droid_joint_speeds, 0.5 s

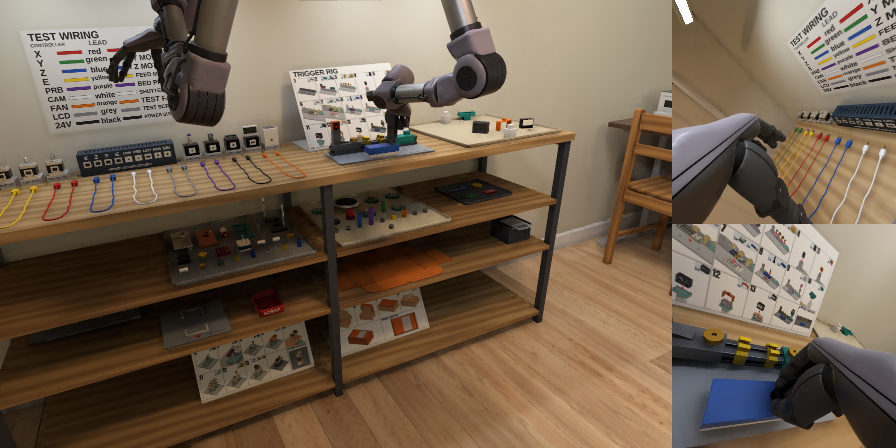R joints -30 4 114 -27 -57 61, 297 -356 907, 7 3 -100, 68 -73 3, 12, tips 15 33 124, 22 62 126, 5 58 125, -12 41 60, -27 39 54. L joints 10 16 130 155 106 -143, 473 334 1141, 12 23 -97, -62 -74 -25, 96, tips 15 12 123, 26 -105 124, 5 -106 125, -16 -106 122, -40 -102 103. Torso joints 701. Base. Camera -772 635 1236, 75 -53 -39, -59 -80 -5

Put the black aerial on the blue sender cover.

[0.48, -0.29, -0.37, -0.49, -1.04, 1.25, 1.00, 0.000, 0.000, 0.000, 0.000, 0.000, 0.000, 0.000, 0.000, 0.000, 0.000, 0.000, 0.002, 0.000, 0.000, 0.000, 0.00, 0.00, 0.00, 0.00, 0.00, 0.00, 0.00, 0.000, 0.000, 0.000, 0.000, 0.000, 0.000, 0.000, 0.000, 0.000, 0.000, 0.000, 0.000, 0.000, 0.000, 0.000, 0.000, 0.000, 0.000, 0.000]
